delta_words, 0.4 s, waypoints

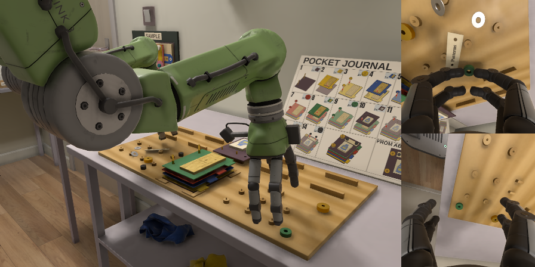R 133 314 542, 16 99 -7, 43 0 90, 120, tips 18 -68 147, 18 68 147, -18 68 147, -18 -68 146. L -106 338 955, 21 98 7, -27 -1 96, 14, tips 18 16 130, 18 -14 131, -18 -11 129, -18 11 129. Base. Camera 1183, -1 33 94, 100 2 0

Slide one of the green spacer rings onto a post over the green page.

R right 29 down 13 near 41 tipnear 1 ccw 3 tipright 2 close 1t500501500i500499500m500500500r500501500 L right 66 up 28 near 73 tipaway 0 close 14t500498499i500503498m500500500r500500500 B500500500
